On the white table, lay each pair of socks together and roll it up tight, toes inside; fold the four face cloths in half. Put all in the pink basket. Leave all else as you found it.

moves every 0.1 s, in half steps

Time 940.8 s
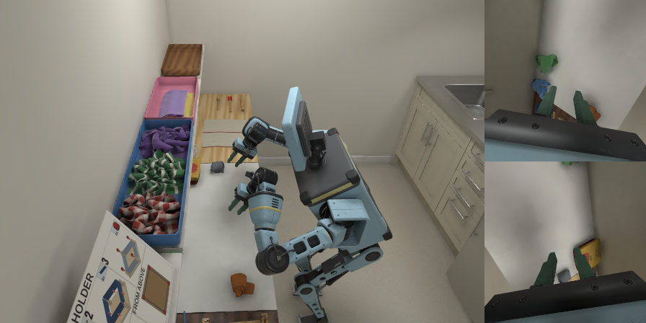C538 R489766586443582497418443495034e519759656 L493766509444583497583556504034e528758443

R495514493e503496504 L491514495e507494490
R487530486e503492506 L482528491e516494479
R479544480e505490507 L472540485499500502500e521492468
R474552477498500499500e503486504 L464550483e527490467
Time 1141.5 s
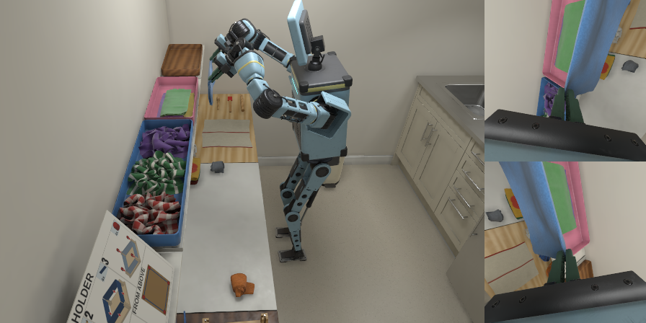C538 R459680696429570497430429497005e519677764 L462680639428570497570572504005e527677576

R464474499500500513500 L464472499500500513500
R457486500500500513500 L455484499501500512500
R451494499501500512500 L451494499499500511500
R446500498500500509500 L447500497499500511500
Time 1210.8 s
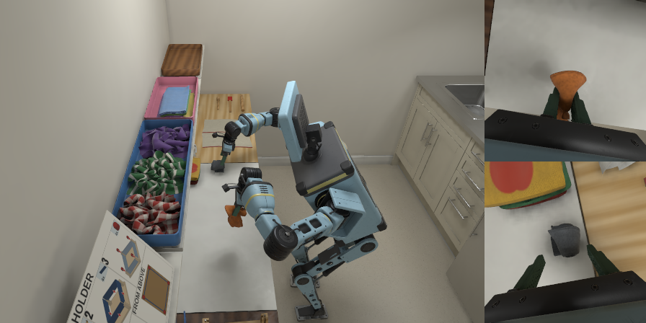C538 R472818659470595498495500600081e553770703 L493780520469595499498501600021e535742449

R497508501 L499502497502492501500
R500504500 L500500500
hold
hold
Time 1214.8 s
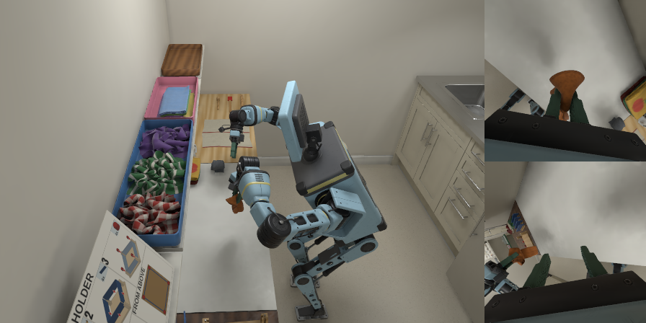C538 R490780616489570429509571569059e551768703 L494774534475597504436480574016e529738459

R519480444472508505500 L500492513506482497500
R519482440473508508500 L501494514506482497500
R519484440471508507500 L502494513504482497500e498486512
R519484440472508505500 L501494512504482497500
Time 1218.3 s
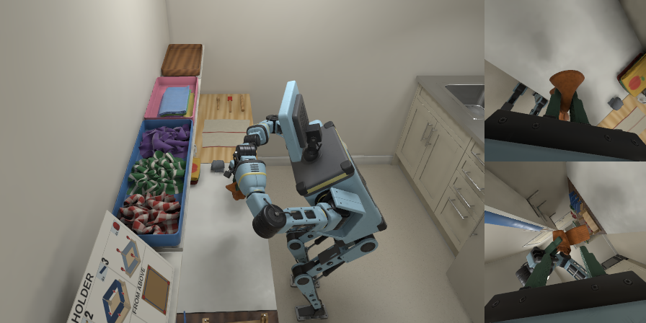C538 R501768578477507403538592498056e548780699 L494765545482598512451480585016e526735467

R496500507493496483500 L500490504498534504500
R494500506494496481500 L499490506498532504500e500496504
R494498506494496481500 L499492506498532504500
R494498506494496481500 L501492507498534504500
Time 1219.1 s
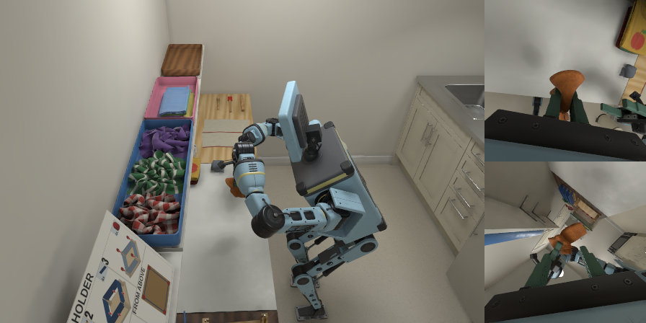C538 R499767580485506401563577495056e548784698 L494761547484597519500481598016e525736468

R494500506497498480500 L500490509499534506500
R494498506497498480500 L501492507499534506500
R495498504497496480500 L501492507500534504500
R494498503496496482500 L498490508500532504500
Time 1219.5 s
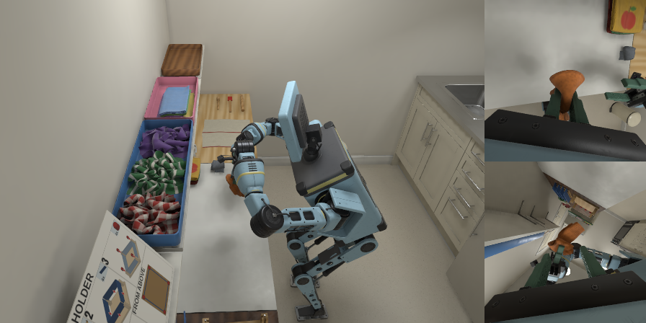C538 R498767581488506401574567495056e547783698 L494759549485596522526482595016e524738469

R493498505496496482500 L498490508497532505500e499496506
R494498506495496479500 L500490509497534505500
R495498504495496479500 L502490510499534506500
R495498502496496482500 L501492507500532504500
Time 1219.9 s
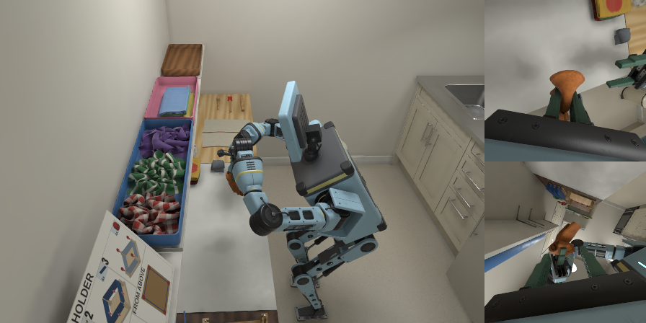C538 R497766582491504400582556495056e547784697 L494757551487596524547485587016e523737471

R492498502497496480500 L499492506501532507500
R494498503499496481500 L498492508501532507500
R495498502499496481500 L500490509500532509500
R496498500497498480500 L500492509500532509500
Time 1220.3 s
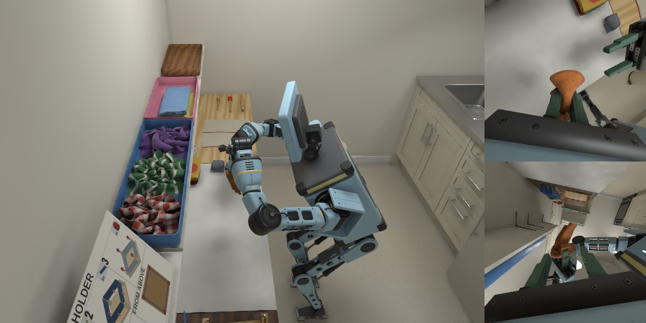C538 R495766583495504400591542497056e545784696 L494755552488596527569488571016e522738472

R496500500497496480500 L500492509500534509500
R494500499499496481503 L501492507501534507500
R494498499499496481500 L501492507501532507500e498500504
R494498499499496481500 L500492509500532509500e501494503
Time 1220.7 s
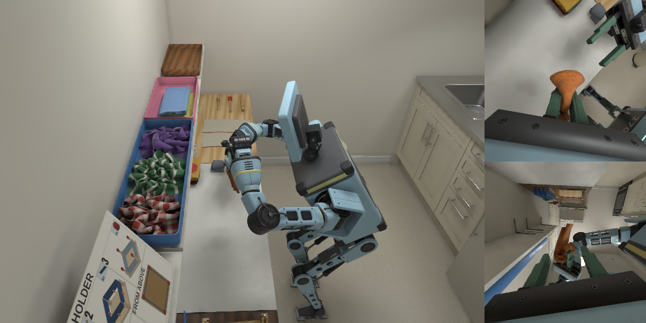C538 R494766583499503400596528500059e544784695 L494753554490595530585493552016e521739474

R493498501497496480500e491512491 L500492509500532509500e498498508
R495498502497496480500 L500492509500532509500
R493498501499496481500e492512489 L498492508500532509500
R494498499499496481500e491516486 L501492507500532509500
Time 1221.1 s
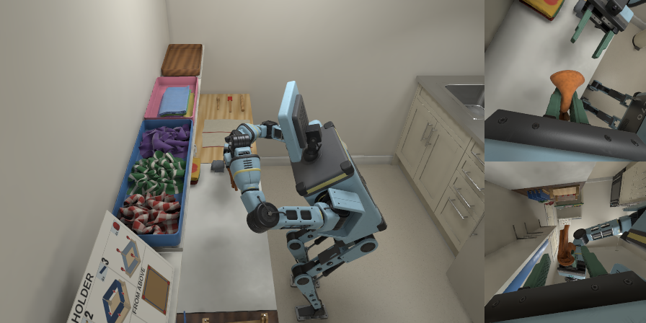C538 R492765583502502400599514502059e542786693 L494752556491594532596499529016e521739476

R494498499497496480500e491520486 L501492507501532507500
R496498500498496483500 L499494506501528507500
R497500501499498488500 L499494506502522505500
R498500499499498493500 L501496503500514504500
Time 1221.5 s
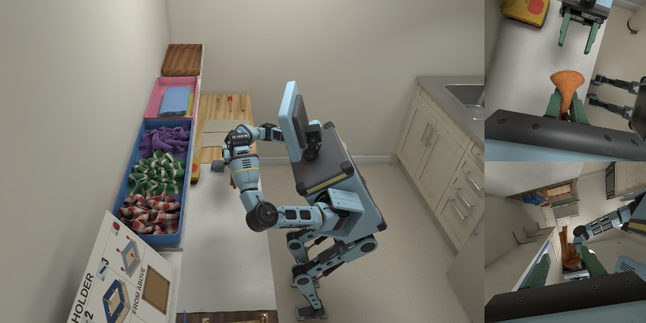C538 R491765583505500400600502505059e540789691 L494750557493594534600504509016e520740477

hold
R500500500 L500500500
hold
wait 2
R500500491
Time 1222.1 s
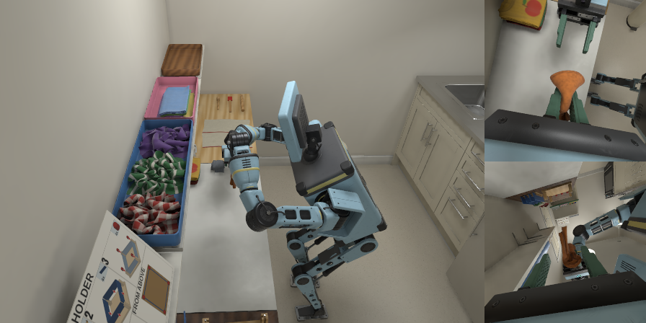C538 R491765583505500400600500505059e540789691 L494750558493594534600506506016e520740477

R500500479
R501500469 L500500500
R500500462
R499498459
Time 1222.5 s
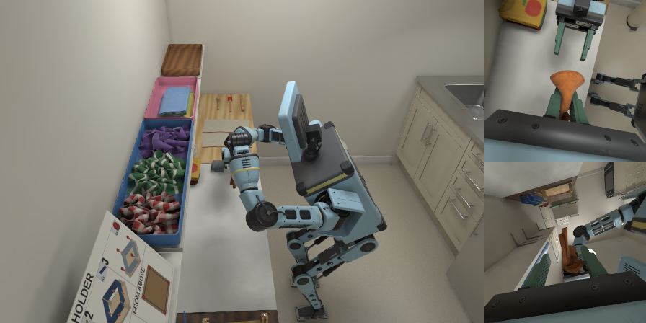C538 R492765576505500400600500505059e537789687 L494750558493594534600505506016e520740477

R501500460501502498497
R501500460501502498496
R500500462
R501500460
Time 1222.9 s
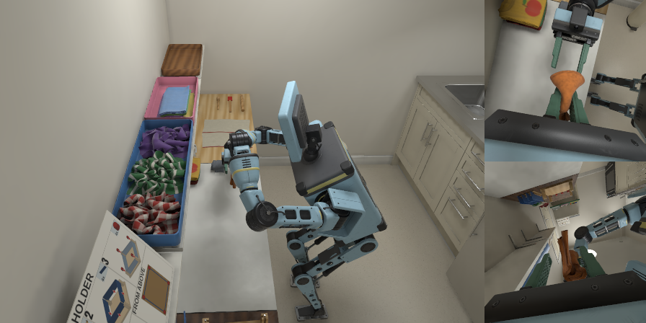C538 R492765567505500400600499505055e532789683 L494750558493594534600505506016e520740477

R501500460
R501500460
R500500462500500500497
R499500463
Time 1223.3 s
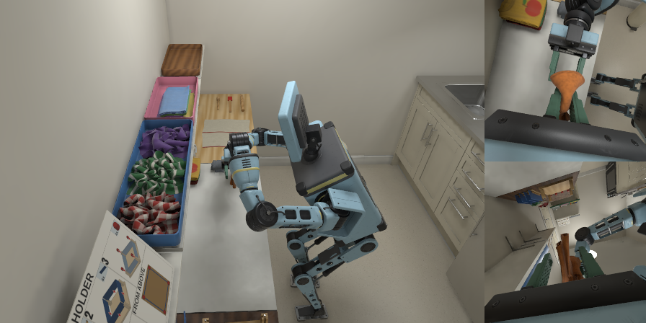C538 R492765559505500400600499505052e527789678 L494750558493594534600505506016e520740477

R500500466500500500497
R502500471
R502500479500500500497
R499500488
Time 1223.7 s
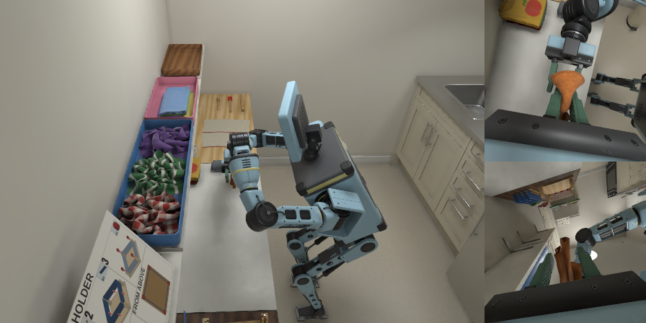C538 R493765552505500400600500505046e524788673 L494750558493594534600505506016e520740477

R499500497500500500497
hold
R502500501500500500497
hold
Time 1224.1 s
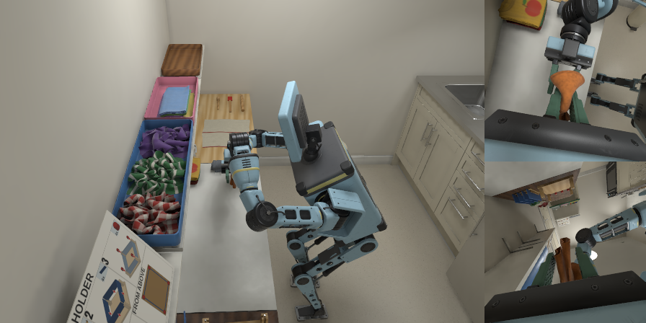C538 R493765552505500400600500505040e524788673 L494750558493594534600505506016e520740477

R500500500500500500497
hold
R500500500500500500497
hold
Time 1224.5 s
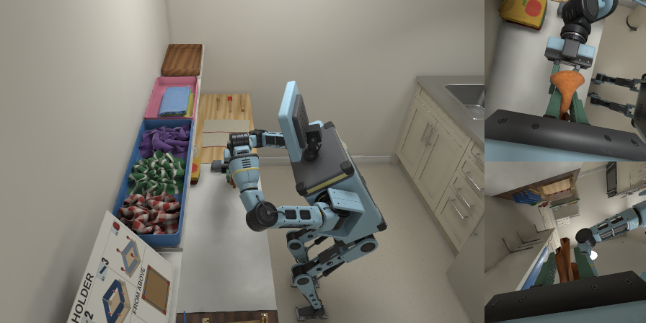C538 R493765552505500400600500505034e524788673 L494750558493594534600505506016e520740477

R500500500500500500497
hold
hold
hold
R500500500500500500497
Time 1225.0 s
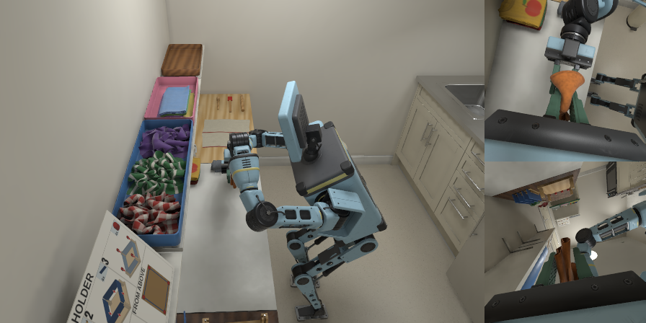C538 R493765552505500400600500505031e524788673 L494750558493594534600505506016e520740477

hold
R500500500500500500497
hold
R500500500500500500497
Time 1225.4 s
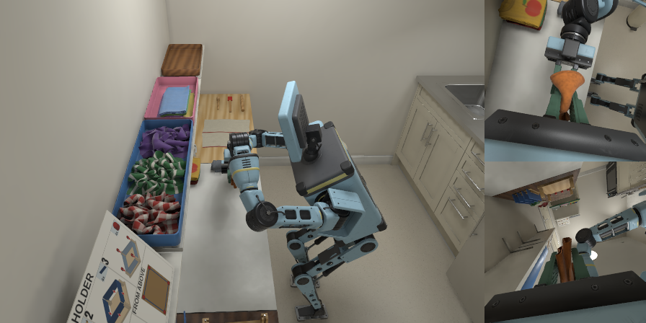C538 R493765552505500400600500505025e524788673 L494750558493594534600505506016e520740477

hold
R500500500500500500497
hold
R500500500500500500497
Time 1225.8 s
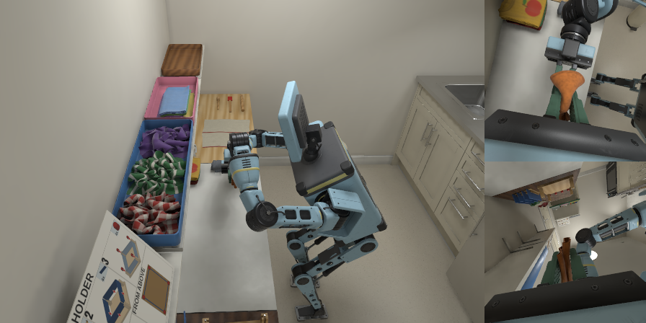C538 R493765552505500400600500505019e524788673 L494750558493594534600505506016e520740477

hold
R500500500500500500497
hold
R500500500500500500497
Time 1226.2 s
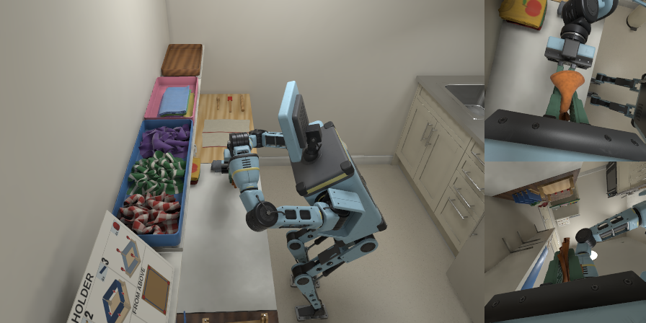C538 R493765552505500400600500505013e524788673 L494750558493594534600505506016e520740477

hold
R500500500500500500497
hold
hold
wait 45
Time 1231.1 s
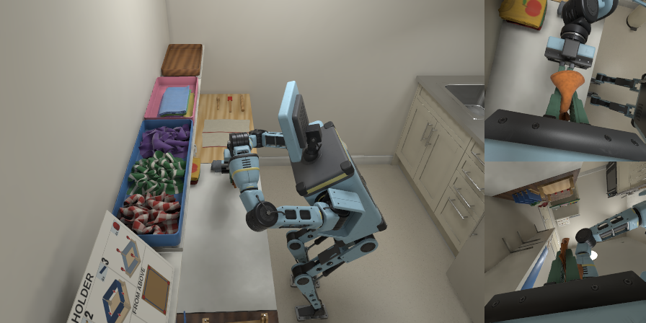C538 R493765552505500400600500505005e524788673 L494750558493594534600505506016e520740477

L504500500
L509502500
L515502501501500498500
L518504501
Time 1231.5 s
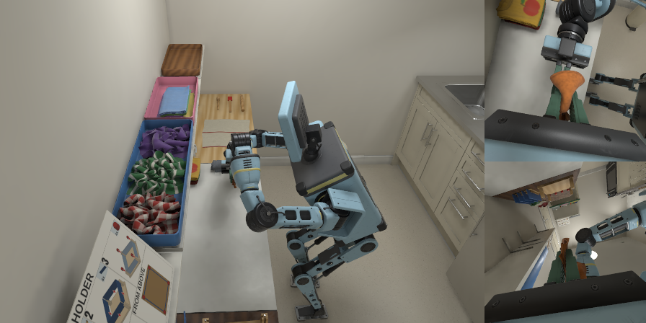C538 R493765552505500400600500505005e524788673 L496750558493594534600505507016e520740477

L518506501
L520506501
L520506501
L518508501
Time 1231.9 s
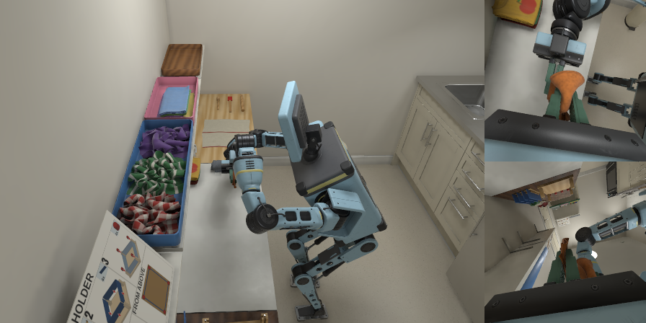C538 R493765552505500400600500505005e524788673 L500752558493594534600505507016e520741476

L513506500
L511504501
hold
hold
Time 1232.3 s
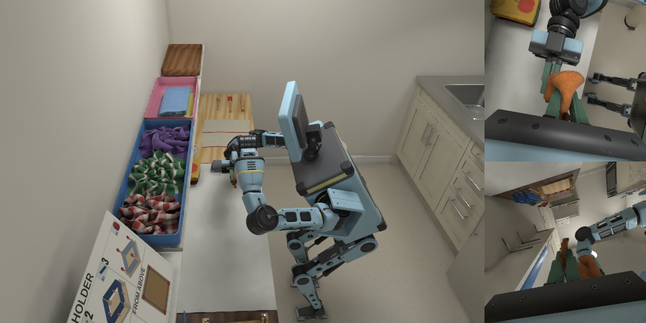C538 R493765552505500400600500505005e524788673 L502753558493594534600505507016e520742475

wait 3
L502498501498500499510
R498500499500502500500 L503496499498500499525
L501492498
L500488496500500500516
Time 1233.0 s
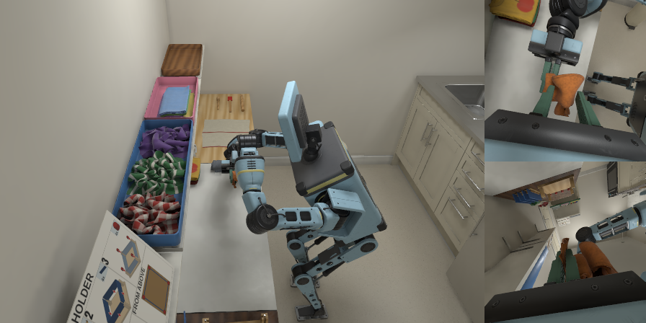C538 R493765552504500400600500504005e524788673 L502752558493594533600505507041e520741475

L501484494
L502480492500500500511
L502476488
L502476483503500499500
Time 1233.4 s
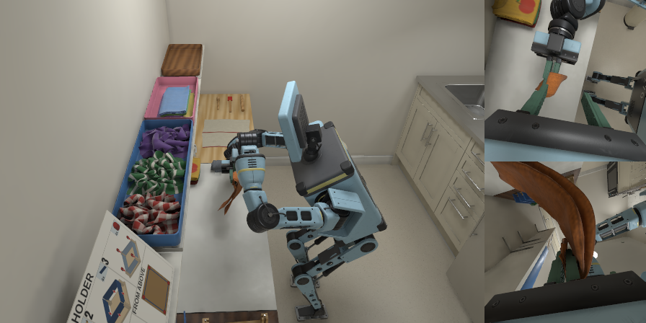C538 R493765552504500400600500504005e524788673 L503748556493594534600505507065e521739475

L501480480508500498500
L500484479513502498500
L501486478514502499500e512508465
L502486476515502497500
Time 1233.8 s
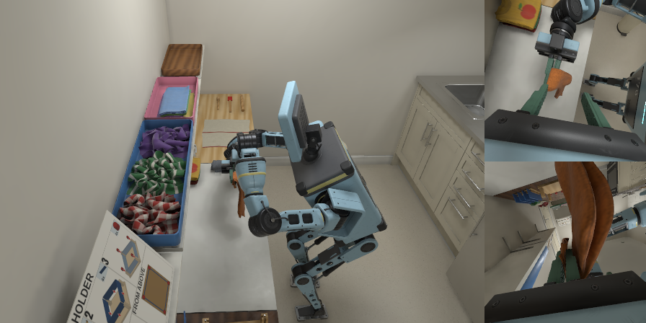C538 R492765552504500400600500504005e524788673 L503744552495591541600503506065e523740469

L502488476515502497500
L500490475515502497500
L500488475514500499500
R500500500 L502488476514500499500
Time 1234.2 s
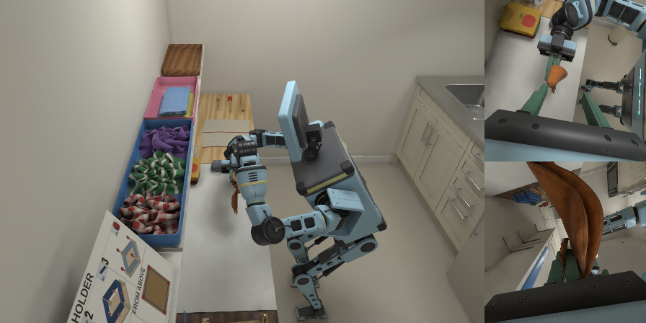C538 R492765552504500400600500504005e524788673 L503741546497586551600501505065e525744462

L501488480513502498500
L500492487508502498500
hold
hold
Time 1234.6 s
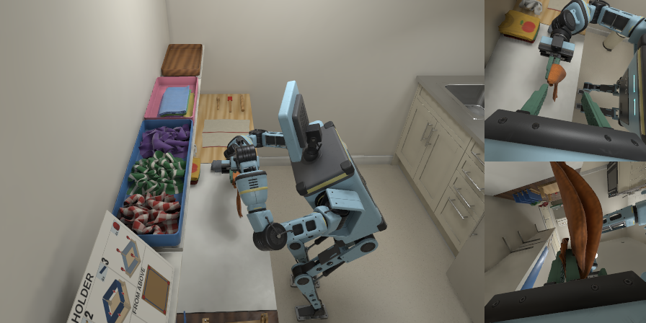C538 R492765552504500400600500504005e524788673 L503739543498582557600499504065e527746459

hold
hold
hold
hold
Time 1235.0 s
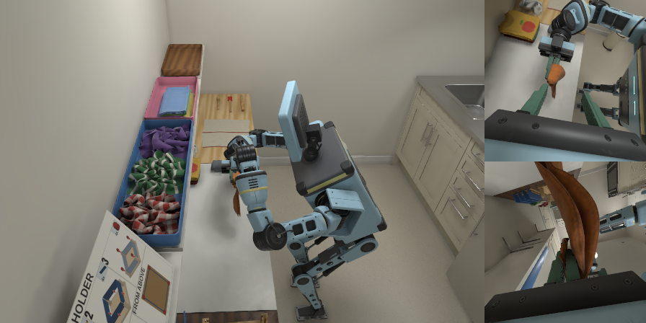C538 R493765552504500400600500504005e524788673 L503740543498582557600499504065e527746459

hold
hold
hold
hold
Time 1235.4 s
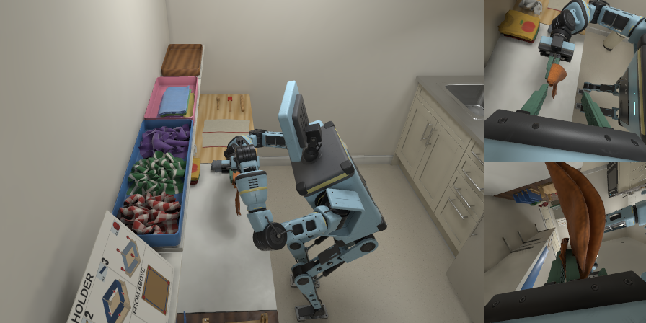C538 R493765552504500400600500504005e524788673 L503740543498582557600499504065e527746459

hold
hold
hold
hold
